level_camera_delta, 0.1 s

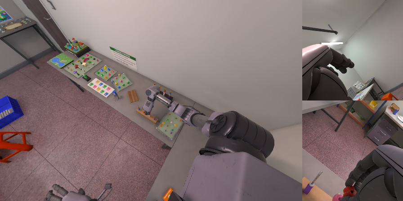R -15 826 357, 0 100 0, -50 0 -87, 15, tips 15 31 124, 22 61 125, 5 61 125, -12 43 56, -28 40 51. L -378 599 -125, -77 61 19, 58 79 -19, 96, tips 15 12 123, 26 -105 124, 5 -106 125, -16 -106 122, -40 -102 103. Base. Camera 983, 0 87 50, 100 0 0

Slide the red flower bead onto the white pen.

R500519500500500499486t501512497i500495499m500493497r500500500l500500500 L500500500 B500500500
